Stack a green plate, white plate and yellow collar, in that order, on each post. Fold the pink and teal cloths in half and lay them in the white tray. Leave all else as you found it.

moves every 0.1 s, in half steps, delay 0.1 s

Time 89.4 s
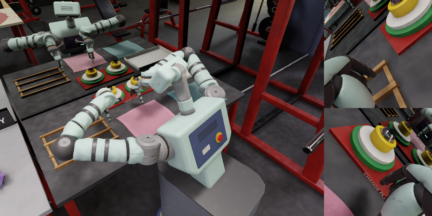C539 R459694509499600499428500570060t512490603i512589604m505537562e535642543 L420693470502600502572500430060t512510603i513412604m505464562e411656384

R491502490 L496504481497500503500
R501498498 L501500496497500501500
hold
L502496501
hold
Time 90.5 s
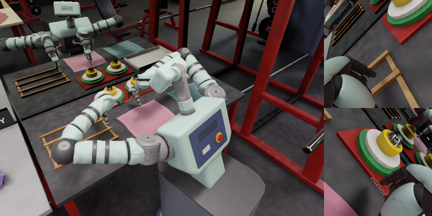C539 R457695507500600500428500569060t512490603i512589604m505537562e530642540 L419695467501600500572499431060t512510603i513412604m505464562e412655379

hold
B497499498
B487497492
B472494484
B458492476
B450491471
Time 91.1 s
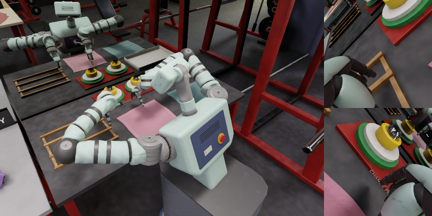C539 R464696507501600500430501571060t512490603i512589604m505537562e539642538 L424696468501600499570499429060t512510603i513412604m505464562e417655379

B448490470
B451490472
B459492476
B471495483
B486498492
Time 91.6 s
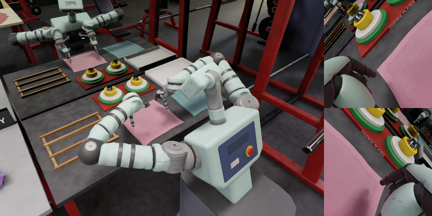C539 R499695499499600500438500578060t512490603i512589604m505537562e574642523 L455694464500600500562500422060t512510603i513412604m505464562e436656379

hold
hold
L500498500
hold
hold
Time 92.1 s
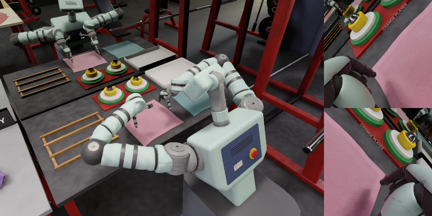C539 R501696498500600500439500579060t512490603i512589604m505537562e579642521 L457696465501600499561499421060t512510603i513412604m505464562e439656379

hold
hold
R500506504t500505501i500498500 L501506503t500495501i500502500
R502512505t500511501i500493501 L503512503t500489501i500507501
R504522506t500515501i500489501 L503522503t500485501i500512501
